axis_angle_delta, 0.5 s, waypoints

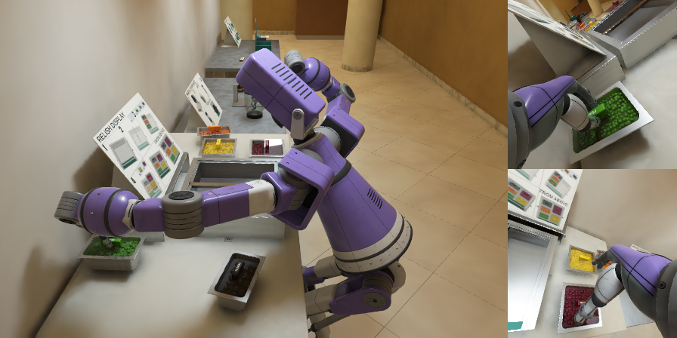R 379 -302 279, 0 0 -100, 100 0 0, 96, tips 15 -12 123, 24 105 124, 6 106 125, -10 40 66. L 548 430 88, 0 0 -100, -38 92 0, 11, tips 16 -34 124, 24 -60 125, 7 -60 125, -10 -41 58. Base. Camera -210 1009 817, 39 -78 -49, -90 -44 0

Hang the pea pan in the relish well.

right position: -0.1 0.0 0.0; thumb: 0.0 0.0 0.0; index: -0.1 0.0 0.0; middle: 0.0 0.0 0.0; ring: 0.0 0.0 0.0
left position: -1.3 -0.1 6.7; rotation: 0.00 -0.01 1.00 15.3; gripper: 0.0; thumb: 0.2 -1.9 -0.7; index: -0.2 0.9 -0.3; middle: -0.1 1.1 -0.5; ring: 0.0 -0.1 -0.2
base: 0.0 0.0 0.0
